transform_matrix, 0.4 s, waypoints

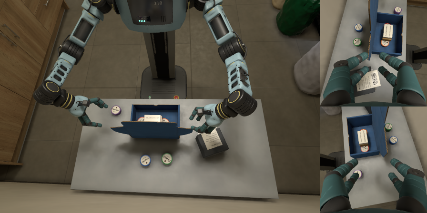R 580 -213 235, 8 55 -83, 99 -15 0, 70, tips 19 -41 131, 19 45 131, -19 44 131, -19 -44 131. L 607 202 237, 7 -55 -84, -99 -13 0, 23, tips 19 20 131, 19 -19 131, -19 -19 131, -19 19 131. Base. Camera 823 116 966, -36 -8 -93, -4 100 -7
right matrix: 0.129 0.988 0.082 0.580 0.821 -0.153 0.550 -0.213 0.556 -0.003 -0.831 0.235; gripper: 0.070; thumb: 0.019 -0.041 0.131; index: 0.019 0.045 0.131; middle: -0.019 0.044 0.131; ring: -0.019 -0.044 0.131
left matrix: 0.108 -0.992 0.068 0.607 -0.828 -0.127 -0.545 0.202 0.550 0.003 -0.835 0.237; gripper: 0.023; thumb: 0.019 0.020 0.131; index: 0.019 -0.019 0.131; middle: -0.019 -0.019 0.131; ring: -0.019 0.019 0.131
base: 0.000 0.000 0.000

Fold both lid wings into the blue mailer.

right matrix: -0.009 1.000 -0.010 0.627 0.858 0.013 0.513 -0.152 0.513 -0.004 -0.858 0.229; gripper: 0.034; thumb: 0.019 -0.022 0.131; index: 0.019 0.026 0.131; middle: -0.019 0.025 0.131; ring: -0.019 -0.025 0.131
left matrix: 0.006 -1.000 0.000 0.625 -0.854 -0.006 -0.520 0.164 0.520 0.003 -0.854 0.214; gripper: 0.026; thumb: 0.019 0.021 0.131; index: 0.019 -0.022 0.131; middle: -0.019 -0.022 0.131; ring: -0.019 0.021 0.131
